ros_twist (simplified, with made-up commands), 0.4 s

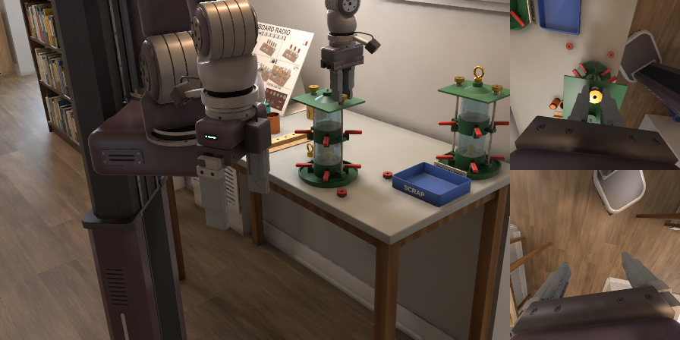R 190 -394 331, 0 0 -100, 34 94 0, 94. L 300 332 241, 0 0 -100, -73 -69 0, 23. Base. Camera 345 -1055 686, -18 89 -42, 98 17 -6

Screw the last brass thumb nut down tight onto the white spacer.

right_twist: {linear: {x: -0.001, y: -0.001, z: 0.000}, angular: {x: 0.00, y: 0.00, z: 0.00}}
right_gripper: {position: 0.094}
left_twist: {linear: {x: -0.002, y: -0.001, z: -0.010}, angular: {x: 0.00, y: 0.00, z: -1.00}}
left_gripper: {position: 0.013}
cmd_vel: {linear: {x: 0.000, y: 0.000}, angular: {z: 0.000}}
